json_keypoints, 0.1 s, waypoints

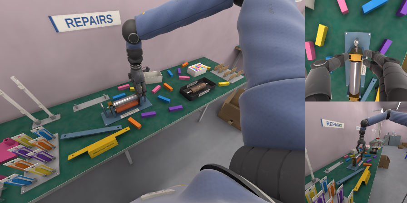R 703 -158 884, 5 0 -100, -99 -16 -5, 40, tips 0 -32 177, 15 31 178, -15 31 178. Base. Camera 132 -35 1371, 66 -26 -71, -36 -93 0
{"arm": {"points": [697.0, -158.1, 1004.0, 732.2, -152.8, 885.5, 672.9, -162.3, 882.7], "thumb": [0.0, -31.9, 176.7], "index": [15.2, 30.8, 178.1], "middle": [-15.2, 30.8, 178.0]}, "base": [0.0, 0.0, 0.000]}

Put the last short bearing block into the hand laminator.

{"arm": {"points": [696.3, -156.5, 1004.6, 734.6, -151.5, 886.4, 670.7, -162.3, 883.1], "thumb": [0.0, -34.8, 176.7], "index": [15.2, 32.8, 178.1], "middle": [-15.2, 32.8, 177.9]}, "base": [0.0, -0.1, -0.001]}
